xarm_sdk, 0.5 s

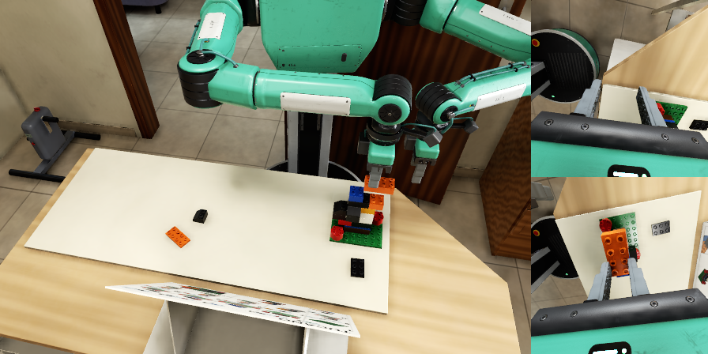R 573 101 210, 0 0 -100, 98 -19 0, 25. L 459 238 110, 1 0 -100, 98 -18 1, 52. Base. Camera 1188 -88 877, -68 -5 -73, -3 100 -5
right.set_servo_cartesian([573.5, 100.6, 210.1, -179.7, 0.0, 79.1])
right.set_gripper_position(190)
left.set_servo_cartesian([458.9, 237.9, 110.2, 179.5, 0.1, 79.9])
left.set_gripper_position(399)
base.move(0.0, 0.0, 0.0)

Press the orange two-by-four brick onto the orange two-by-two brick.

right.set_servo_cartesian([576.1, 109.5, 180.5, -179.8, -0.4, 79.6])
right.set_gripper_position(0)
left.set_servo_cartesian([459.0, 236.7, 110.5, 179.5, 0.0, 79.9])
base.move(0.0, 0.1, 0.0)
